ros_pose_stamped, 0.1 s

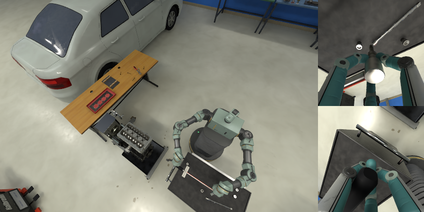R 666 -212 1025, 25 5 -97, -97 -3 -25, 5, tips 0 -2 145, -9 6 142, 15 -8 133. L 652 197 1043, 18 5 -98, -6 100 4, 15, tips 0 20 146, 11 -7 145, -12 -7 145. Base. Camera 805 -160 2515, -36 -35 -87, -59 81 -9
right_pose: {position: {x: 0.6660, y: -0.2116, z: 1.0247}, orientation: {x: -0.713, y: 0.689, z: -0.073, w: 0.108}}
right_gripper: {position: 0.0045}
right_thumb: {thumb_x: 0.0000, thumb_y: -0.0022, thumb_z: 0.1453}
right_index: {index_x: -0.0091, index_y: 0.0064, index_z: 0.1416}
right_middle: {middle_x: 0.0153, middle_y: -0.0084, middle_z: 0.1334}
left_pose: {position: {x: 0.6516, y: 0.1971, z: 1.0426}, orientation: {x: -0.026, y: 0.995, z: 0.022, w: 0.093}}
left_gripper: {position: 0.0150}
left_thumb: {thumb_x: 0.0000, thumb_y: 0.0196, thumb_z: 0.1459}
left_index: {index_x: 0.0113, index_y: -0.0065, index_z: 0.1451}
left_middle: {middle_x: -0.0119, middle_y: -0.0070, middle_z: 0.1451}
base: {forward: 0.0000, left: 0.0000, turn_left: 0.000}

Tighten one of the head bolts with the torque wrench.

right_pose: {position: {x: 0.6658, y: -0.2134, z: 1.0255}, orientation: {x: -0.711, y: 0.691, z: -0.073, w: 0.109}}
right_gripper: {position: 0.0000}
right_thumb: {thumb_x: 0.0000, thumb_y: 0.0005, thumb_z: 0.1447}
right_index: {index_x: -0.0011, index_y: -0.0006, index_z: 0.1446}
right_middle: {middle_x: 0.0031, middle_y: -0.0019, middle_z: 0.1436}
left_pose: {position: {x: 0.6511, y: 0.1973, z: 1.0436}, orientation: {x: -0.026, y: 0.995, z: 0.028, w: 0.093}}
left_gripper: {position: 0.0274}
left_thumb: {thumb_x: 0.0000, thumb_y: -0.0130, thumb_z: 0.1243}
left_index: {index_x: -0.0194, index_y: 0.0175, index_z: 0.1153}
left_middle: {middle_x: 0.0183, middle_y: 0.0178, middle_z: 0.1161}
base: {forward: -0.0018, left: -0.0624, turn_left: -0.005}
